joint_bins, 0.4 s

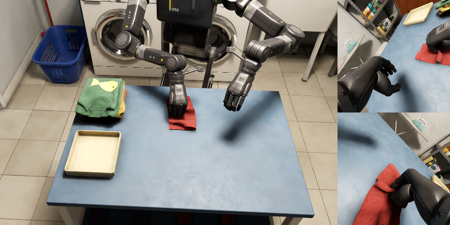R joints 59 1 -69 79 26 -74 46, 517 123 22, 1 1 -100, 91 41 1, 4, tips 15 32 125, 21 51 126, 3 49 126, -13 47 122, -27 48 109. L joints 61 62 -47 100 72 -70 10, 527 328 154, 0 0 -100, -94 35 0, 35, tips 15 -22 124, 21 -72 125, 4 -72 125, -13 -73 121, -27 -75 109. Torso joints 286. Base. Camera 1453 332 1034, -66 -19 -73, -29 96 2

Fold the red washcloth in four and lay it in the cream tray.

134 128 133 135 132 118 127 0 128 129 127 128 128 128 128 128 128 128 128 128 128 128 128 128 128 128 129 128 128 128 93 128 128 128 128 128 128 128 128 128 128 128 128 128 128 128 128 128 128 128
